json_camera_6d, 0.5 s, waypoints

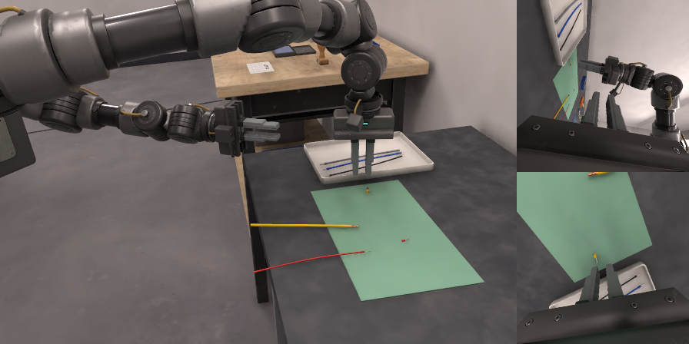R 210 -8 943, 8 88 46, -99 0 17, 14. L 30 -84 959, 92 11 -38, -8 -88 -46, 14. Camera 494, -8 -88 -46
{"right": {"position": [0.210, -0.008, 0.943], "rotation": [-0.145, 0.470, -0.870, -0.986, 0.005, 0.167], "gripper": 0.014}, "left": {"position": [0.030, -0.084, 0.959], "rotation": [0.383, -0.455, 0.804, -0.084, -0.884, -0.461], "gripper": 0.014}}

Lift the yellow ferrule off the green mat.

{"right": {"position": [0.222, 0.024, 0.926], "rotation": [-0.004, 0.462, -0.887, -0.997, 0.068, 0.040], "gripper": 0.014}, "left": {"position": [0.030, -0.084, 0.959], "rotation": [0.382, -0.456, 0.804, -0.083, -0.883, -0.462], "gripper": 0.014}}
